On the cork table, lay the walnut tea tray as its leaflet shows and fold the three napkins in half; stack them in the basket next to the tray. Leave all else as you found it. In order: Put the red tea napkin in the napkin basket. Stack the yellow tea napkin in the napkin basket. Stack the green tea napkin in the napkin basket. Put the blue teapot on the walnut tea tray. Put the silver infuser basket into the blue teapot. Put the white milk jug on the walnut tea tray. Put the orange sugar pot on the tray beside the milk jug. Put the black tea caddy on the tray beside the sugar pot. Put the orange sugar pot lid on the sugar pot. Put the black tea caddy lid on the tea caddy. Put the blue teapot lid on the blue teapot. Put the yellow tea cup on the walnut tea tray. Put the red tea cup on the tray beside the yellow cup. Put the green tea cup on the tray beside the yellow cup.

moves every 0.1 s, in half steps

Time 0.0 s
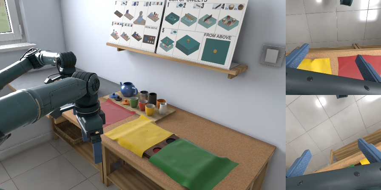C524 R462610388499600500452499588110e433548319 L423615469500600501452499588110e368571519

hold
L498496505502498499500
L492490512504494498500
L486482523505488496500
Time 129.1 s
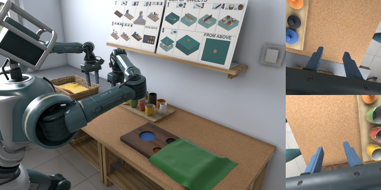C524 R467622523494600506569500573047e493580449 L426621561506600494432500427047e348567556

B500460500
B499460501
B499459501
B500459500
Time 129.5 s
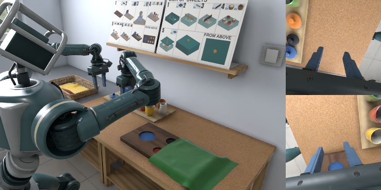C524 R481622509494600506568500573047e506580437 L441621547506600494432500427047e361567544

B500460500
B500460501
B499460501
B499460500
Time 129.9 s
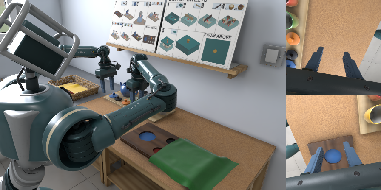C524 R494622497494600506568500573047e519580424 L453621534506600494432500427047e374567531

B500460500
B500460501
B500461501
B500462500
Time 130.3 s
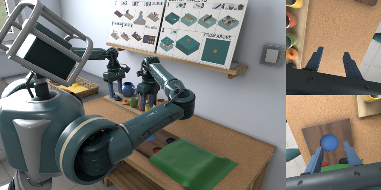C524 R506622485494600506568500573047e531580412 L466621522506600494432500427047e386567519

B500462500
B499462501
B499463501
B500464500
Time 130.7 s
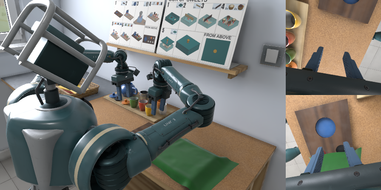C524 R518622473494600506568500573047e543580401 L478621511506600494432500426047e398567507

B500464500
B500465501
B500465501
B500466500
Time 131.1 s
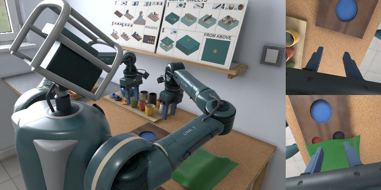C524 R529622463494600506568500573047e555580390 L489621500506600494432500426047e410567496

B499467500
B499468501
B500469501
B500470500
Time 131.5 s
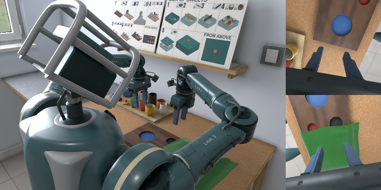C524 R538622454494600506568500573047e565580380 L498621491506600494432500426047e420567486

B500471500
B500471500
B500472501
B500474501
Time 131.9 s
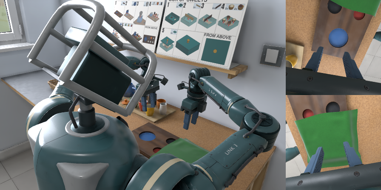C524 R549622445494600506568500574047e575580372 L508621482506600494433500426047e429567477

B499475500
B499476500
B500477500
B500478500
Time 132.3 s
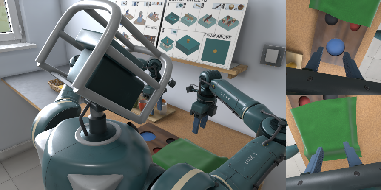C524 R556622437494600506568500574047e582580364 L516621474506600494433500426047e437567470

B500480500
B500481501
B500482501
B500483500
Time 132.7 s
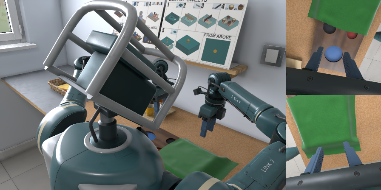C524 R562622432494600506568500574047e589580358 L521621469506600494433500426047e443567464

B500484500
B500485500
B500487500
B500489500
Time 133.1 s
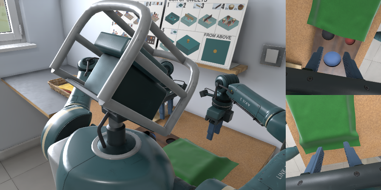C524 R567622427494600506568500574047e593580354 L526621464506600494433500426047e448567460

B500490500
B500491500
B500492500
B499494500
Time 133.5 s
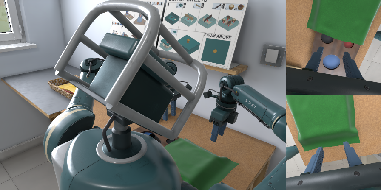C524 R570622425494600506568500574047e596580351 L529621462506600494433500426047e451567457

B499495500
hold
B501498500
hold
